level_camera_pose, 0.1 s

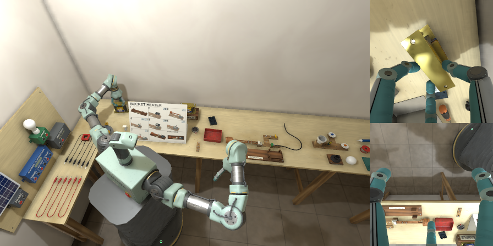R 215 1044 504, 0 100 0, -79 0 61, 142, tips 0 -82 147, 71 41 147, -71 41 147. L -557 1205 1213, 0 100 -2, -3 2 100, 42, tips 0 29 147, 23 -18 147, -24 -15 148. Base. Camera 1300, -2 77 64, 100 2 0
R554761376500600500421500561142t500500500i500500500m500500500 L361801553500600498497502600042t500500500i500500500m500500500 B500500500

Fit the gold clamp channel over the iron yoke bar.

L361802553500600499497501600027t500489496i500506499m503508498
